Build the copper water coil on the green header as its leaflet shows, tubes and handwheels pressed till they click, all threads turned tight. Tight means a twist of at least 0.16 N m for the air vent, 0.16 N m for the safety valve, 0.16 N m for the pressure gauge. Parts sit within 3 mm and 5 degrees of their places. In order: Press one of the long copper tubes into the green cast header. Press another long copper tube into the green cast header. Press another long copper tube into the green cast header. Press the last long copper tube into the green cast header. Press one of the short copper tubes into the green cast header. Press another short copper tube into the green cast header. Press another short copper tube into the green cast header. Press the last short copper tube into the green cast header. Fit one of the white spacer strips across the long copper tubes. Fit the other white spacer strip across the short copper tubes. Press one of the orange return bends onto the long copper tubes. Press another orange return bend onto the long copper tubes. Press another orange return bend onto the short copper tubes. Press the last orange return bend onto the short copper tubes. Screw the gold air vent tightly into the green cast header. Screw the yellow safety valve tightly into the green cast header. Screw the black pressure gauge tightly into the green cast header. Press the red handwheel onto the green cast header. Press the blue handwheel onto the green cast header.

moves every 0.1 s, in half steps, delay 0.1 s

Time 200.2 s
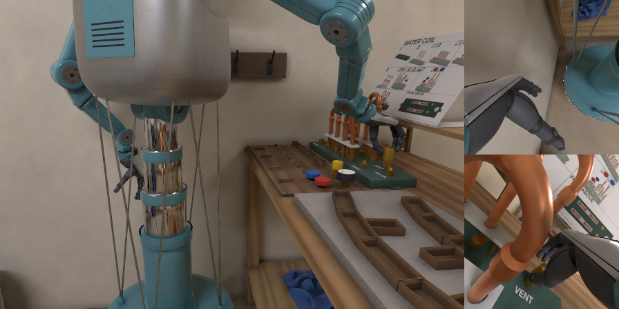C515 R623565497527596503596473510034t515522625i521570625m504570625e564478442 L402620541472585456455448428096t515512623i521394624m504394625e371509516

R479500470t500501500
R497502457t498499500
R499502450m499491498
R510502460m499491498
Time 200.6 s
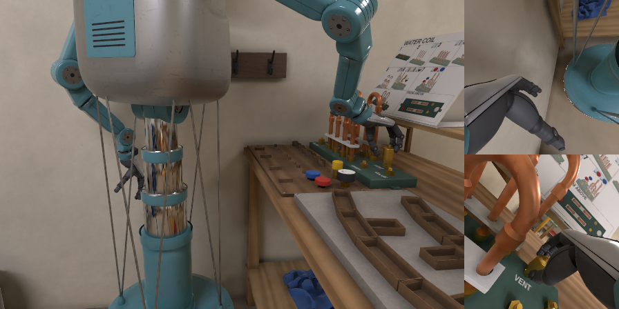C515 R620565492528596503596472510036t516524625i522575626m504575627e564475439 L402620541472585456455448428096t515512623i521394624m504394625e371509516

R534500481i499492499m500495498
R541500507i499492499m500500499
R522500528i500498500m500502501
R503500540m500502501e503514524
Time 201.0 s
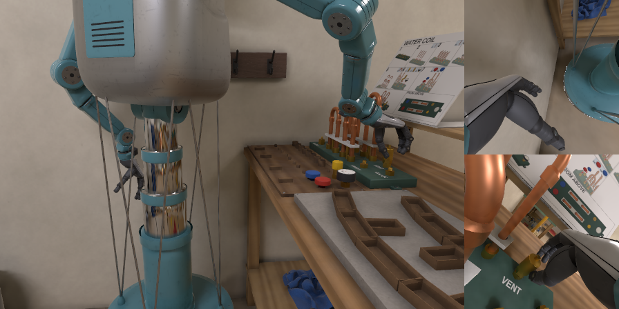C515 R625565489527596502596473510032t513522625i521569625m504569624e564475438 L402620541472585456455448428096t515512623i521394624m504394625e371509516

R500500548i500502500
R495500539t508505500i500501500
R485500513t509509499
R479500494t505508499
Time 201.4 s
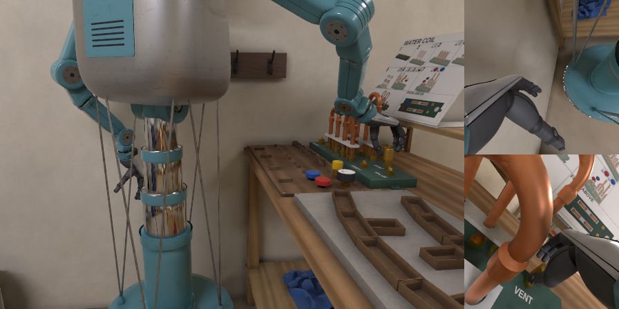C515 R624565496527596503596473510034t515521625i521570625m504570625e564477442 L402620541472585456455448428096t515512623i521394624m504394625e371509516

Rt500502500
Rt498499500
hold
hold
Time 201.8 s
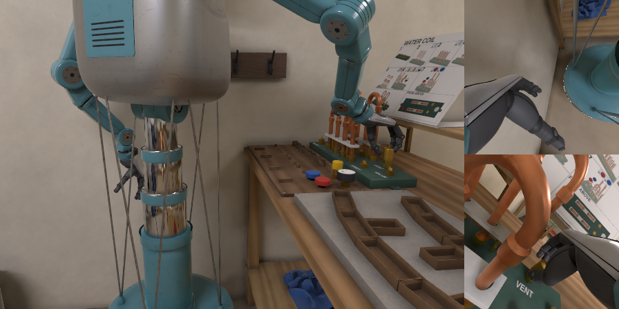C515 R622565495527596503596473510031t516524624i521570625m504570625e564477441 L402620541472585456455448427096t515512623i521394624m504394625e371509516

hold
hold
hold
R502500499500500503500
R505498493498500515500
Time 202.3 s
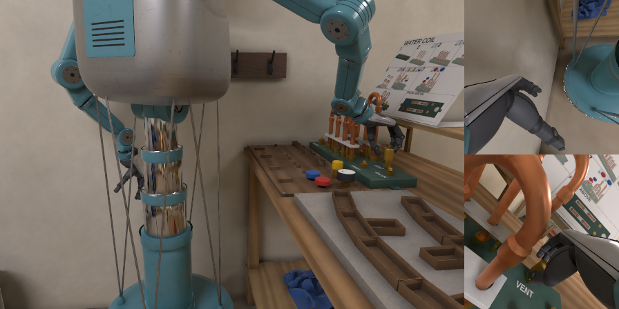C515 R621565495527596503596473510032t515523624i521570625m504570625e564477441 L402620541472585456455448427096t515512623i521394624m504394625e371509516

R508496488497500530500
R509496486498500537500
R508496488496496535500t500499500i500501500m500501500
R503496492497474524500
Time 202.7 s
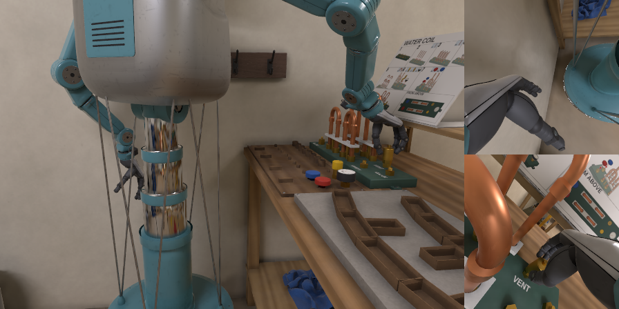C515 R622565493507600501599493510032t515523624i521570625m504570625e567472441 L402620541472585456455448427096t515512623i521394624m504394625e371509516

R502496496498452510500t500502500i500498500m500498500
R500500497500440503500t500504500m500498500
R500500497500442500500t501511498i500492498m500496499
R502498499502462499500t500501500i500499500m500499500
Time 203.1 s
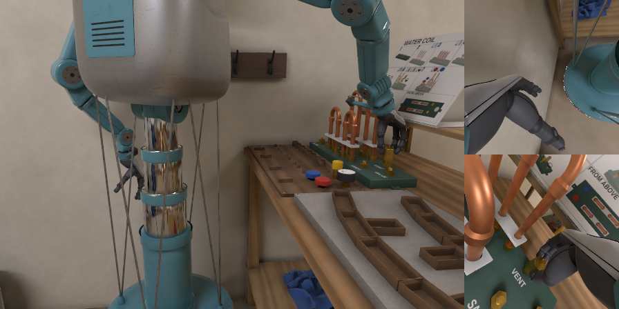C515 R622564492500600500590501543028t516525624i521569625m504569625e568467440 L402620541472585456455448427096t515512623i521394624m504394625e371509516

Rt500507498i500495499m500497499
Rt500511497i500492498m500497499
Ri500493498
Rt500510498m500498500
R500500500500492500500t500505499i500497499m500499500
